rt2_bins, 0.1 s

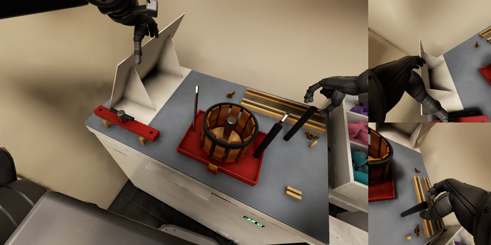R 555 -244 195, 0 0 -100, 82 58 0, 37, tips 13 15 105, 20 64 105, 5 64 106, -8 34 56, -18 33 50. L 503 240 313, 2 1 -100, -100 -9 -2, 81, tips 13 26 94, 18 -104 94, 4 -105 96, -11 -105 92, -24 -101 75. Base. Head 17 52. Camera 125 22 546, 58 18 -79, 29 -96 0

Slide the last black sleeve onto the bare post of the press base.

0 128 128 125 128 128 128 139 128 128 128 128 128 128 128 128 128 128 128 128 128 128 128 128 128 128 128 128 128 0 128 128 128 128 128 128 128 128 128 128 128 128 128 128 128 128 128 128 128 128
